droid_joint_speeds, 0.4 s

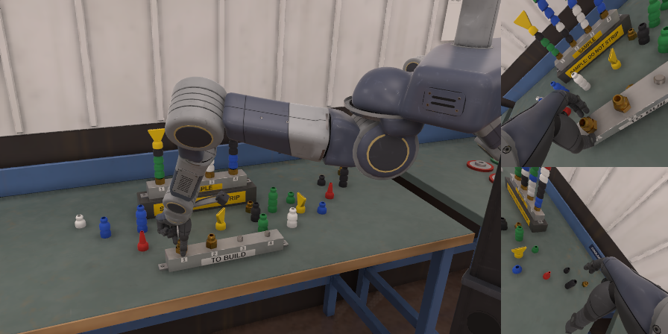R joints 94 60 -64 111 65 -86 2, 407 -417 1107, 0 0 -100, 100 0 0, 96, tips 15 -12 123, 24 105 124, 6 106 125, -10 40 66, -21 39 60. L joints 42 95 -144 78 -12 3 121, 558 257 909, 2 -1 -100, -89 46 -2, 40, tips 15 -19 125, 24 -75 126, 7 -74 125, -10 -40 66, -21 -39 60. Torso joints 686. Base. Camera -220 866 1555, 61 -68 -40, -74 -67 2

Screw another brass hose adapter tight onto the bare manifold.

[0.00, 0.01, 0.01, 0.00, 0.01, -0.01, 0.00, 0.00, 0.000, 0.000, 0.000, 0.000, 0.000, 0.000, 0.000, 0.000, 0.000, 0.000, 0.000, 0.000, 0.000, 0.000, 0.000, -0.14, 0.09, -0.11, 0.22, 1.16, -0.59, -0.49, 0.58, 0.000, 0.000, 0.000, 0.000, 0.000, 0.000, 0.000, 0.000, 0.000, 0.000, 0.000, 0.000, 0.000, 0.000, 0.000, -0.004, 0.000, 0.000, 0.000]
